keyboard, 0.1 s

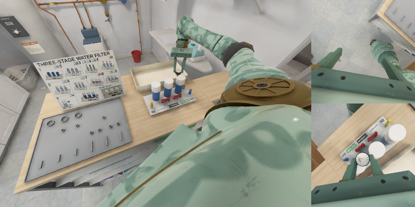R 135 368 531, -5 91 -41, -99 0 11, 34. L -527 241 -196, 0 100 0, 73 0 69, 110. Base. Head -43 52. Camera 575, 0 79 61, 100 0 0

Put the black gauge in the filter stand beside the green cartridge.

R> x10 B -8 -17 0.6
